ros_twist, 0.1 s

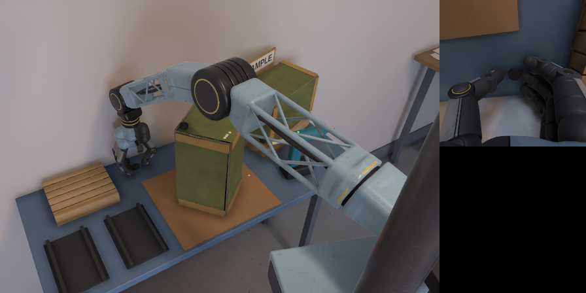R 812 501 19, 0 1 -100, -20 98 1, 32, tips 0 -29 176, 30 26 178, 0 27 178, -30 27 178. Base. Camera -243 426 986, 74 -16 -65, -19 -98 3

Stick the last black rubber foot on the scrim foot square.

twist: {linear: {x: 0.000, y: 0.000, z: 0.000}, angular: {x: 0.00, y: 0.00, z: 0.00}}
gripper: {position: 0.023}
thumb: {thumb_x: 0.000, thumb_y: 0.000, thumb_z: 0.000}
index: {index_x: 0.000, index_y: 0.000, index_z: 0.000}
middle: {middle_x: 0.000, middle_y: 0.000, middle_z: 0.000}
ring: {ring_x: 0.000, ring_y: 0.000, ring_z: 0.000}
cmd_vel: {linear: {x: 0.000, y: 0.000}, angular: {z: 0.00}}
